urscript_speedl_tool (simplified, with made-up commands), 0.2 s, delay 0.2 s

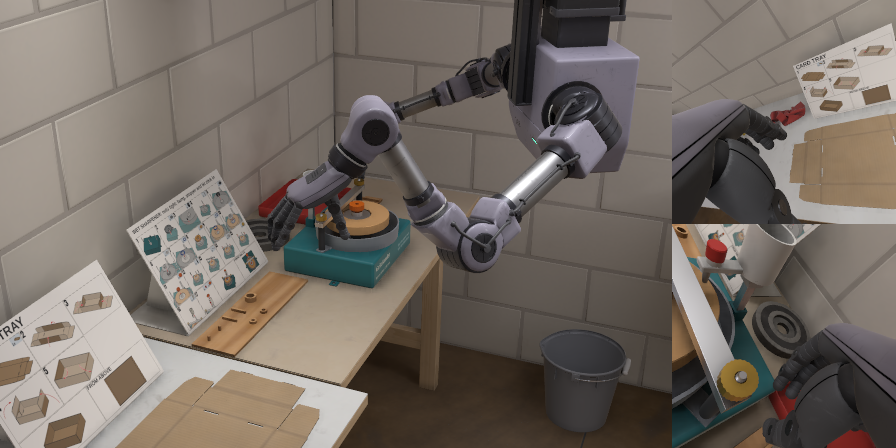R 32 1042 2485, 3 100 2, -99 3 -15, 28, tips 15 25 124, 22 68 126, 5 69 125, -11 40 66, -27 38 59. L -51 675 1378, 0 100 0, 99 0 11, 96, tips 15 12 123, 26 -105 124, 5 -106 125, -16 -106 122, -40 -102 103. Base. Camera 1202, -1 43 90, 100 1 0

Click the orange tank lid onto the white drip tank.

right: speedl(in_tool([-0.041, -0.116, 0.143, -0.03, 0.06, 0.26]), a=5)
right: rq_move(180)
right: set_thumb([0.000, 0.000, 0.000])
right: set_index([0.000, 0.000, 0.000])
right: set_middle([0.000, 0.000, 0.000])
right: set_ring([0.000, 0.000, 0.000])
right: set_little([0.000, 0.000, 0.000])
left: speedl(in_tool([0.000, 0.000, 0.000, 0.00, 0.00, 0.00]), a=5)
left: rq_move(0)
left: set_thumb([0.000, 0.000, 0.000])
left: set_index([0.000, 0.000, 0.000])
left: set_middle([0.000, 0.000, 0.000])
left: set_ring([0.000, 0.000, 0.000])
left: set_little([0.000, 0.000, 0.000])
set_base([0.000, 0.000, 0.00])
